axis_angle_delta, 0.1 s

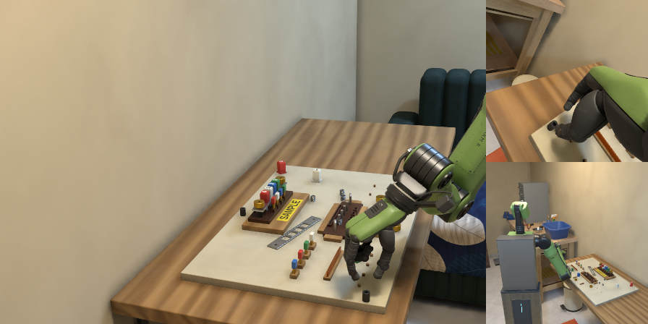R 425 -297 896, 5 -3 -100, 81 -58 6, 15, tips 15 26 124, 16 67 125, 6 44 74, -10 40 66. Base. Camera 1270 293 1491, -64 -69 -34, -72 69 -5

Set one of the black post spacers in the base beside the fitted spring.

position: 0.0 0.0 -0.1; rotation: -0.64 0.67 -0.38 0.1; gripper: 1.5; thumb: 0.0 0.0 0.0; index: 0.0 0.1 0.1; middle: 0.0 0.0 -0.1; ring: 0.0 0.1 0.0
base: 0.0 0.0 0.0
